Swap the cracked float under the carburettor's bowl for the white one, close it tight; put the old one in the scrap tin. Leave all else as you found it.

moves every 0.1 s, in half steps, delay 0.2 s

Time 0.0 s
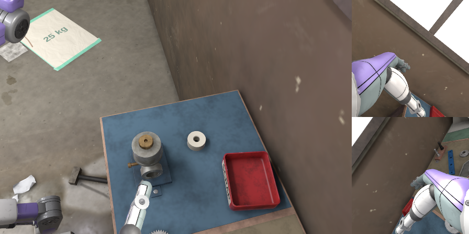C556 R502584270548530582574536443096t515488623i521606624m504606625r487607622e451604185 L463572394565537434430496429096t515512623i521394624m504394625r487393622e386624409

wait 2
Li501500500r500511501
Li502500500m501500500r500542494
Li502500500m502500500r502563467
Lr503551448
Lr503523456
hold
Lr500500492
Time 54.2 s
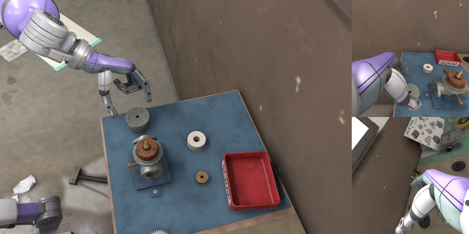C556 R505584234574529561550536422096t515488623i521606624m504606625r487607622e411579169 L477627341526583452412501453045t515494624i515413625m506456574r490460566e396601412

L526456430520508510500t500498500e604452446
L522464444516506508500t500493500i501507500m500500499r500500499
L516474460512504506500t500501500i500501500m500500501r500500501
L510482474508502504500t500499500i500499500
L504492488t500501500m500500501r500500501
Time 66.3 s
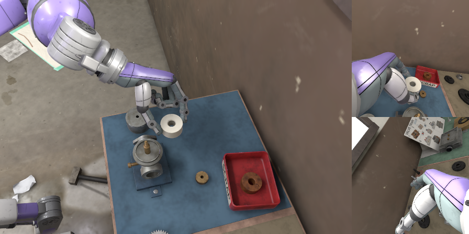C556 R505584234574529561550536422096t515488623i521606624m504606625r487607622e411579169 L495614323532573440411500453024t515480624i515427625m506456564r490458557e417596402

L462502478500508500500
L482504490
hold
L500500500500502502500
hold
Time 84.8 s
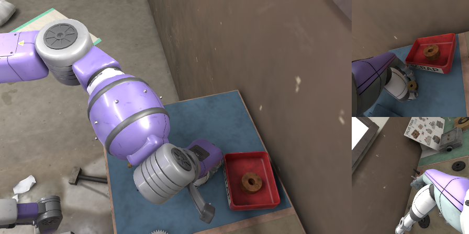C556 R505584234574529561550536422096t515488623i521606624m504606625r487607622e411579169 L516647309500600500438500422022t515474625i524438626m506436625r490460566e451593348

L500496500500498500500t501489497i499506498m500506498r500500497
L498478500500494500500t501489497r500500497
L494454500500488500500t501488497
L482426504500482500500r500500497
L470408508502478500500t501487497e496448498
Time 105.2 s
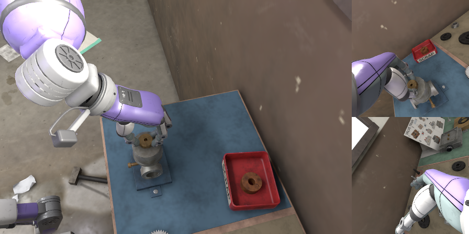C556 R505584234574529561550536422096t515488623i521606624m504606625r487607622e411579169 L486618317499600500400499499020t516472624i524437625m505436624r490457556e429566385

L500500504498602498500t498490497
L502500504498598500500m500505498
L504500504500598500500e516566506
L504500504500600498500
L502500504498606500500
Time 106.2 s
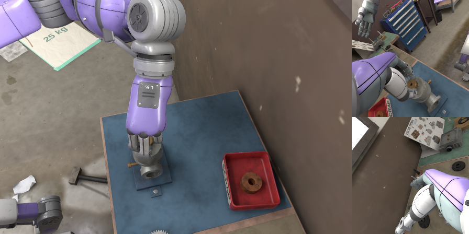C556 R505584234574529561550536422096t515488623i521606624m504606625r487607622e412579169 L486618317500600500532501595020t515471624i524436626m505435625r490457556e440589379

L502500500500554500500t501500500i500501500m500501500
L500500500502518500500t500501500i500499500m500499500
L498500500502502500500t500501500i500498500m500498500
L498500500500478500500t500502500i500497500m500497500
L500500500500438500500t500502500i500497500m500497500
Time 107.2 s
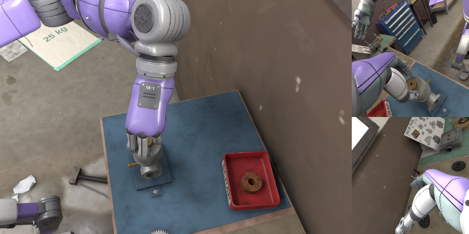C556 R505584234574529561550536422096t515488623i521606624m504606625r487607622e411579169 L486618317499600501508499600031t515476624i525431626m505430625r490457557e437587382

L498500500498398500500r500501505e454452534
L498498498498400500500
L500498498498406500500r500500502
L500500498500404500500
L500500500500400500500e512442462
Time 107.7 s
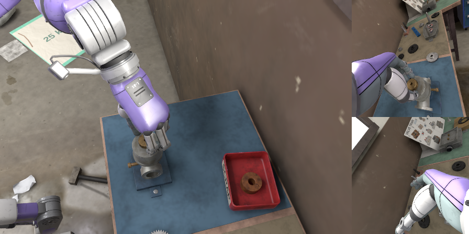C556 R505584234574529561550536422096t515488623i521606624m504606625r487607622e411579169 L486618317500600500424500565032t515476624i524429626m506430625r490460565e425577394

L500498500500394498500
L502498500500392498500
L502500498500392500500e542456416
L502500498500392500500
L500500500500390500500t500498500i500504500m500502500
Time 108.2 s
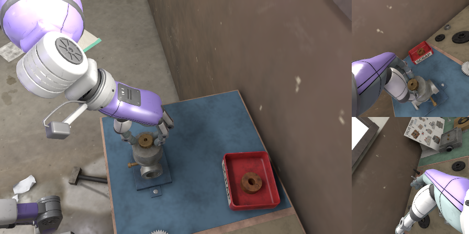C556 R505584234574529561550536422096t515488623i521606624m504606625r487607622e411579169 L486618317500600500405500470032t515476624i524429626m506430625r490460566e431562379

L498500500500392502500t500496500i500506500m500505500e540488406
L498500500502398502500i500506500
L500500498502434502500t500499500i500506500m500505500
L500502498500472500500t500501500i500506500m500505500
L498500500500496500500i500501500m500505500
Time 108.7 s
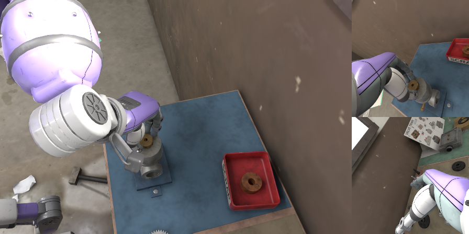C556 R505584234574529561550536422096t515488623i521606624m504606625r487607622e411579169 L486618317501600501461501408024t514474624i524436626m506435625r490460566e440559358

L498500500500510502500m500505500
L500502498500546502500m500502500
L500502498500584500500t501495499i499506499m500502499e472496566
L498500498498602500500t501491498i499508498m500503498r500500497
L498500498500606500500t501488498i499509498m500505498e460514590
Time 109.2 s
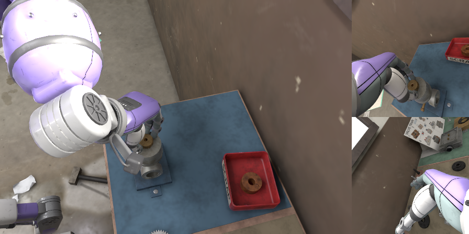C556 R505584234574529561550536422096t515488623i521606624m504606625r487607622e411579169 L486618317501600501436501423023t515475624i524437626m506439626r490460566e437559365

L500500498500606500500i499510497m500505498r500500497
L498500498498608502500r500500497
L498500498498606502500t501491498e460546578
L498500498498604500500m500506497r500500497
L496500500498604500500r500499497
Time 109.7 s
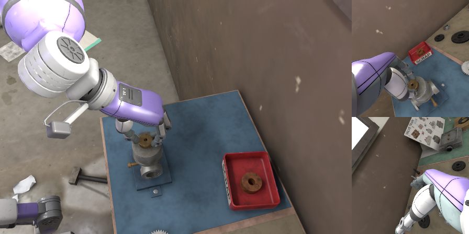C556 R505584234574529561550536422096t515488623i521606624m504606625r487607622e411579169 L486618317500600500400500499020t515472624i525437626m506438625r490460562e429564384

L496500500498598502500
L498500500500598502500t502492498r500499497
L496500500500596502500e526568496
L496500500498600502500
L496500502498604504500r500499499
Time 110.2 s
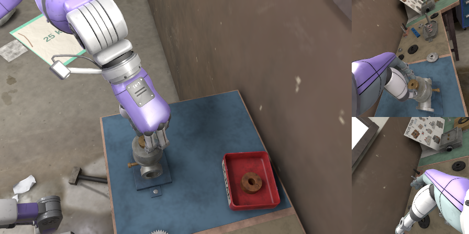C556 R505584234574529561550536422096t515488623i521606624m504606625r487607622e411579169 L487618317501600501438500579020t514472624i525437626m506438625r490459557e425577394

L496500502500606502500e552526444
L496500502500608502500
L496500502500608502500e560496414
L496500504502608504500m500506498r500499500
L496498504502582502500t501496499i499504499m500503499
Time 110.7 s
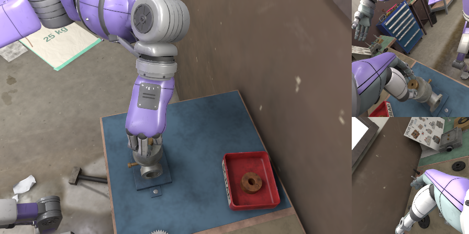C556 R505584234574529561550536422096t515488623i521606624m504606625r487607622e411578169 L486618317501600499537501593020t514472624i525437626m506438625r490458556e440588378

L498500504502540502500t501500500i500499500m500499500r500501500
Lt500501500i500498500r500501500
Lt500501500i500498500m500498500
Lt500502500i500498500m500498500
L498500502t500503500i500497500m500497500
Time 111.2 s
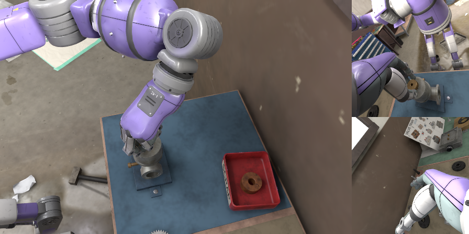C556 R505584234574529561550536422096t515488623i521606624m504606625r487607622e411579169 L486618317501600499569500573023t514473624i525435626m506436626r490458556e445587368

Lt501504500i500493499m500494499r500501504
Lt501502500i499495499m500494499r500502506
Lm500497500r500502507
L500500500500480500500i499500500r500501506e492496520
L500500500500440500500
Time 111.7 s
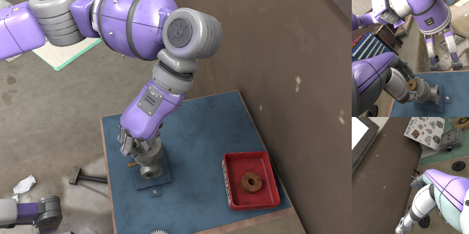C556 R505584234574529561550536422096t515488623i521606624m504606625r487607622e411579169 L486618317500600500569500573034t515477624i524429625m506429625r490460562e445587368

L500500502500406500500e450500588
L498498502498394500500
L498498500498394500500r500500501
L500502498498394500500e442476568
L500500498498394500500
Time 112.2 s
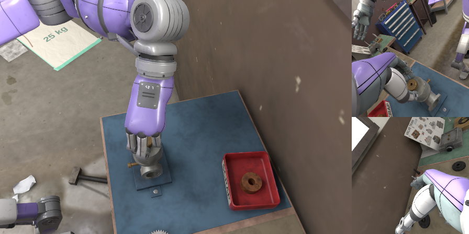C556 R505584234574529561550536422096t515488623i521606624m504606625r487607622e411578169 L486618317500600501509499600033t515477624i524429625m506429625r490460565e437587383

L498498500498398500500
L500498500498402498500e466446516
L500500498498402498500
L500500498498402500500
L500498498500398500500e512442462
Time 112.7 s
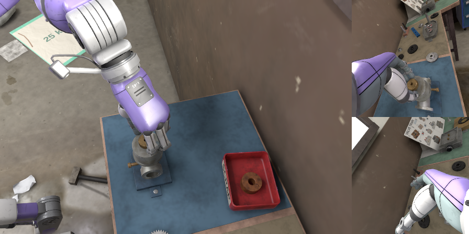C556 R505584234574529561550536422096t515488623i521606624m504606625r487607622e411579169 L486618317500600500420500560033t515477624i524429625m506429625r490460566e424574394

L500498500500394500500
L500498500500392500500e536448426
L502500500500390500500
L502500500500392500500e544464406
L500500498502392500500t500498500i500503500m500503500
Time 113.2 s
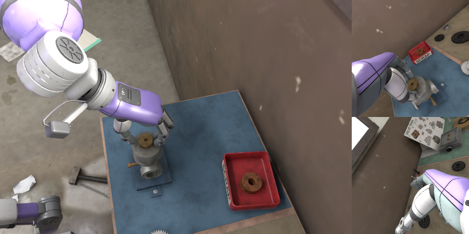C556 R505584234574529561550536422096t515488623i521606624m504606625r487607622e411579169 L486618317500600500405500470033t515477624i524429625m506429625r490460566e431561379

L500500498502394500500t500496500i500505500m500505500
L498502498500398500500i500505500m500505500e534498414
L498502498500434502500t500496500i500505500m500505500
L500500500502470502500t501501500i500505500m500505500
L500500502500496500500t501502500i500505500m500505500
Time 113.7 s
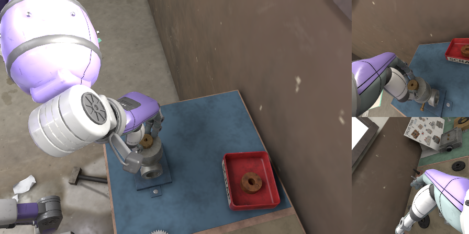C556 R505584234574529561550536422096t515488623i521606624m504606625r487607622e411579169 L486618317501600500461500408024t514474624i524435625m506435625r490460566e439558358

L500500500500510500500i500500499m500505500
L500500498500546500500t501498500i500501500m500501500
L500500498500584500500t501493499i499504499m500502499r500500499
L498500500500602500500t501489498i499506499m500504498r500500497e464504584
L500500500500606502500t501489497i499507498m500505497
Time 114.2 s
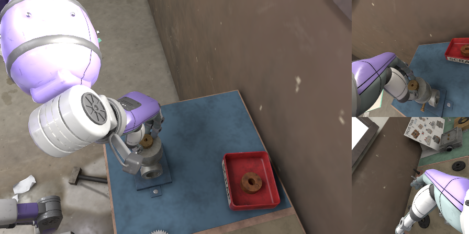C556 R505584234574529561550536422096t515488623i521606624m504606625r487607622e411579169 L486618317501600501436501423022t515474624i524436626m506438626r490460566e437558365

L500500498500608502500r500500497e458526592
L498500498498608500500t500491498i499508498r500500497
L498500500498604500500m500505498
L498500500498606500500r500500497e464548566
L498500500500602502500
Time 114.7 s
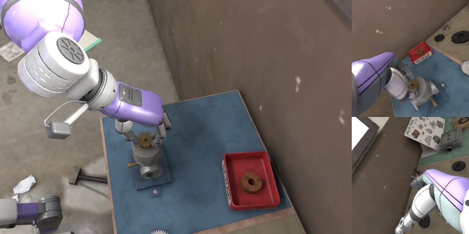C556 R505584234574529561550536422096t515488623i521606624m504606625r487607622e411579169 L486618317501600500400501510020t515472624i524436626m506438625r490460561e427566387

L498500500500600502500m500506498r500499497
L498500500498598502500e512568514
L498500500498598502500
L496500500500600502500r500499498
L496500500500602502500
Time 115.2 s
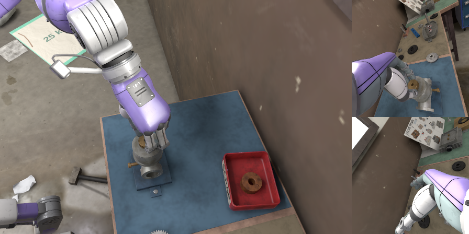C556 R505584234574529561550536422096t515488623i521606624m504606625r487607622e411579169 L486618317501600500447501585020t515472624i524436626m506437625r490459558e426581393

L496500502500606502500
L496500502500608502500r500498499
L496500502502608502500e556498416
L496500502502606502500r500499500
L498500502502584502500t501496499i499504499m500503499
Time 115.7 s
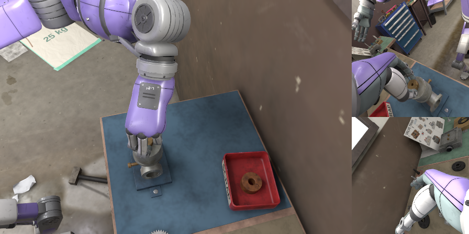C556 R505584234574529561550536422096t515488623i521606624m504606625r487607622e411579169 L486618317501600499528501596020t514472624i524436626m506437626r490457556e438589382

L498500502502544502500t501500500i500499500m500499500r500501500
Lt501500500i500498500r500501500
L498500504502498502500t501501500i500498500m500498500
L498500502502468502500t501502500i500498500m500498500e484496532
L498502502500428500500t500504500i500497500m500497500
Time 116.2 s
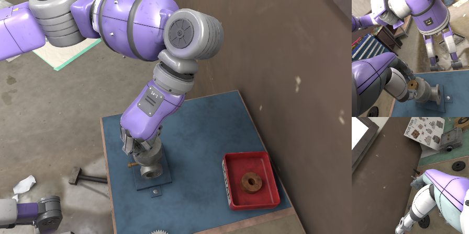C556 R505584234574529561550536422096t515488623i521606624m504606625r487607622e411579169 L486618317500600499570501572024t514473624i524435626m506435626r490458556e446587367

L498500502500402500500t500504500i500494499m500493499r500501504e450498590
L500498502500392500500t500502500i500496499m500495499r500502506
L500498498498390500500r500502507
L498500498498390500500m500500501r500501506e438468566
L498498498498392500500m500501500r500500504
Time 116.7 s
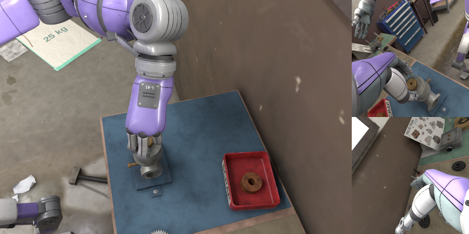C556 R505584234574529561550536422096t515488623i521606624m504606625r487607622e411579169 L486618318500600501496499600034t514477624i524429625m506428625r490460561e434586387

L498498498498396500500
L498500498496400498500r500500501
L498500498498404498500r500500501
L500498498498402500500e498440476
L500498498500396500500
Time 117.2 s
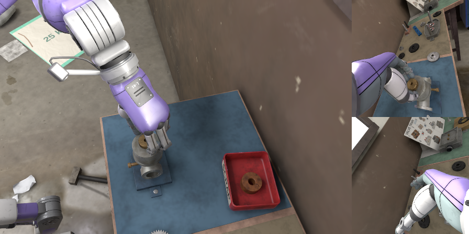C556 R505584234574529561550536422096t515488623i521606624m504606625r487607622e411579169 L486618317500600500418500557033t514477624i524429625m506429625r490460566e424573394

L500500498500396500500
L502500498500394498500e536450426
L502500500500392500500e548472418
L500498500500390500500
L500502498500392500500
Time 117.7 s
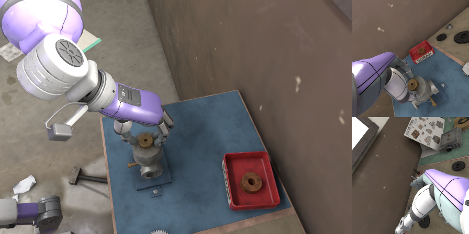C556 R505584234574529561550536422096t515488623i521606624m504606625r487607622e411579169 L486618317501600500406500466033t514477624i524429625m506429625r490460566e431560378

L500502498502392500500e540488404
L498500498502406502500t501497500i500503500m500503500
L498500498500444502500t501496500i500504500m500505500
Li500504500
L498500502500498500500t500497500i500504500m500505500
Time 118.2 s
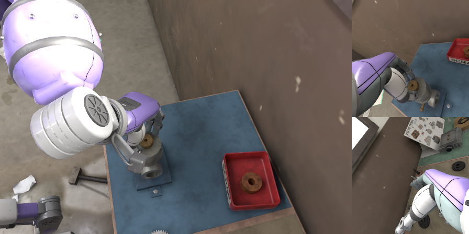C556 R505584234574529561550536422096t515488623i521606624m504606625r487607622e411579169 L486618317501600500459501409030t515476624i524431625m506431625r490460566e439559360

Lt500502500i500504500m500505500
L500500500i500504500m500505500
Li500504500m500505500
L500500500500512500500t500497500i499500500m500501500
L500502498500552500500t500492499i499502499m500502499r500500498e482492536
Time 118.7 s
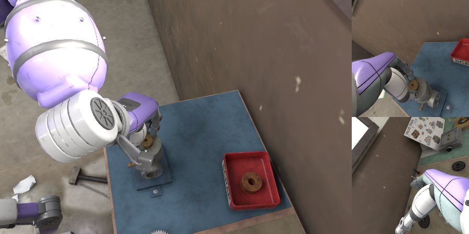C556 R505584234574529561550536422096t515488623i521606624m504606625r487607622e411579169 L486618317501600500462501407024t515476624i524437625m506438625r490460566e440559358

L500502498500588502500t501490498i499503499m500502498r500500497
L500500500500602502500m500504498
L500500500498606500500i499505499r500500497e460520592
L500500500498606500500t500492498i499506498m500505498r500500497
L498500498500606500500e456536586
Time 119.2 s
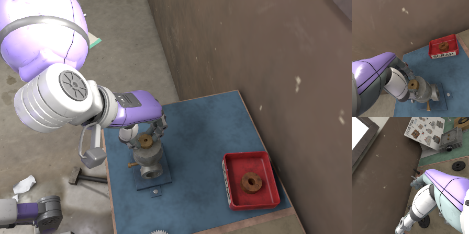C556 R505584234574529561550536422096t515488623i521606624m504606625r487607622e411579169 L486618317500600500415500447021t516473624i524436625m506438625r490460563e435560370

L498500498500608500500t499492498r500500497
L498500498500606500500
L498500500498602500500
L498500500498598502500r500499498e492550528
L498500500500596502500e514562508
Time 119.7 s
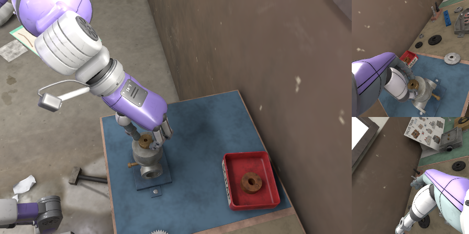C556 R505584234574529561550536422096t515488623i521606624m504606625r487607622e411579169 L486618317501600501409501541021t515472624i523436625m506437625r490460559e425570391

L498500500500598502500
L496500500500600502500r500499499
L496500500500606502500
L496500502500608504500m500507497r500499499
L496500502500610504500r500499499e564512420
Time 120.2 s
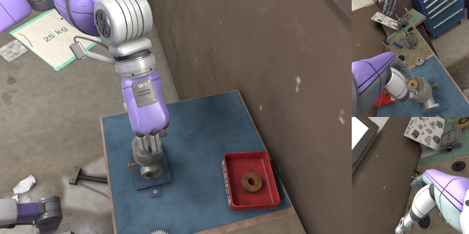C556 R505584234574529561550536422096t515488623i521606624m504606625r487607622e411579169 L487618317502600500483500599021t515471624i524435625m506437625r490458557e432587389

L496500502500610504500e560492410
L496498502502606502500t501494499i499506499m500506498
L496498502502576502500t501498499i500502499m500502499
L496498502502536502500t501500500i500499500m500499500
L498500504t500501500i500498500
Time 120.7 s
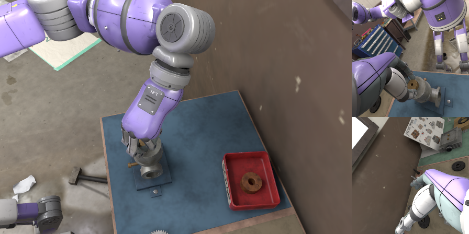C556 R505584234574529561550536422096t515488623i521606624m504606625r487607622e411579169 L486618317500600499566501575021t514472624i523436625m506437625r490457556e445588369

L498500504502496502500t500501500i500498500m500498500
L498502502502460502500t500502500i500497500m500498500e482500538
L498502500502422500500t500503500i500497500m500498500
L498500502500398500500t500501500m500498500e444496594
L498500500498392502500
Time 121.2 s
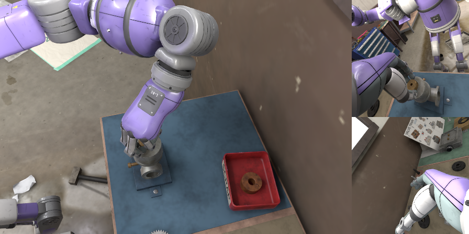C556 R505584234574529561550536422096t515488623i521606624m504606625r487607622e411579169 L486619317500600500547499588028t514475624i524432625m506433626r490457556e442588375

L498500500498392502500
L498500498498394500500e440468560
L498498498498394500500
L498498498498400500500i500499500m500498500r500501502
L500498498498400500500t501501500r500501505
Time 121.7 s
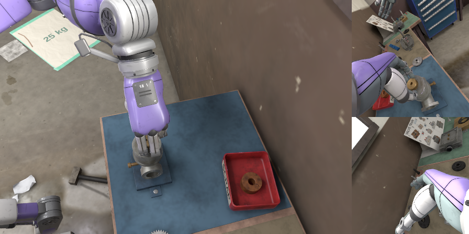C556 R505584234574530561550536422096t515488623i521606624m504606625r487607622e411579169 L486619318501600501463500593029t514475624i524431625m506432625r490457556e430584391

L500500498498402500500r500503506
L498500498498402500500t501502501r500502506e502442474
L500500500500398500500r500501505
L502498500500394500500
L502500498500392500500r500500502e540452422
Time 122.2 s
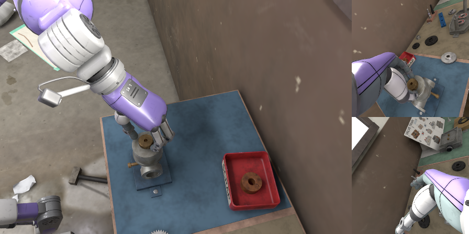C556 R505584234574529561550536422096t515488623i521606624m504606625r487607622e411579169 L486619317500600500404500529032t515476624i524430625m506430626r490460563e424570392

L502500498500394500500
L500500500502392500500r500500501e542466404
L500500500502390500500t500494500i500504500m500505500
L498500498502392500500
L498500498500410502500t500494500i500504500m500506500e530502426
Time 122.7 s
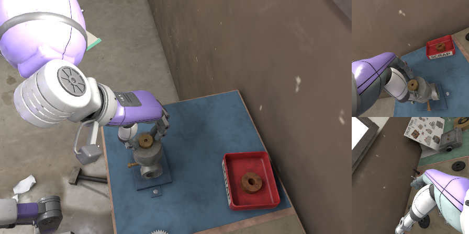C556 R505584234574529561550536422096t515488623i521606624m504606625r487607622e411579169 L486618317501600500429501430031t515476625i524431625m506431626r490460566e436558367

L500502498500450502500t501500500i500504500m500506500
L500502500500482502500i500504500m500506499
L500502500500498502500i500505500m500503499
L500500500500522500500i500505500m500500499
L500500498500564500500t502494499i500501500m500502500
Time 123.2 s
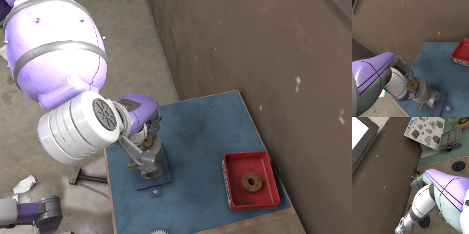C556 R505584234574529561550536422096t515488623i521606624m504606625r487607622e411579169 L486618317500600501464501407023t514475625i524437625m506438625r490460566e440558357

L498500498498594502500t502490498i499502499m500504499r500500498e470500576
L498502500500604502500t501487497i499504498m500506498r500500497
L500502500500606500500t500487497i499507498m499507497e460520590
L500500498498608500500t500488497r500500497
L498500498498604500500i499507498r500500497e458542584
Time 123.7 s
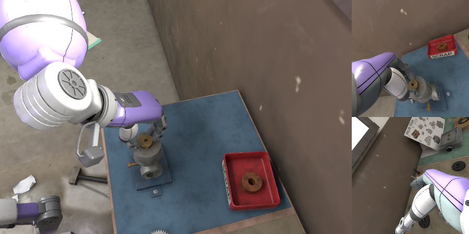C556 R505584234574529561550536422096t515488623i521606624m504606625r487607622e411579169 L486618317500600501408501460020t515472624i524436626m506438625r490460563e432560376

L498500500500606500500t500489497
L498500500500604502500r500500497e470546556
L498500500498602502500
L498500500498598502500
L498500500498596500500i499508497r500499498e518572508
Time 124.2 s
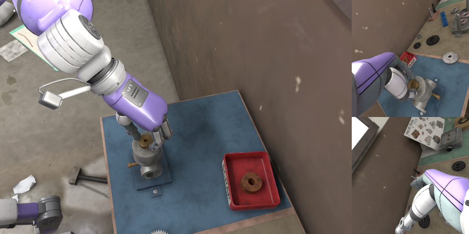C556 R505584234574529561550536422096t515488623i521606624m504606625r487607622e411579169 L486618317500600500414500551020t515471624i524435626m506438625r490460559e424572393

L496500500500596502500
L496500500500602502500
L496500500500608502500t499491498r500499499
L496500502500608502500
L496500502500606504500e562508420
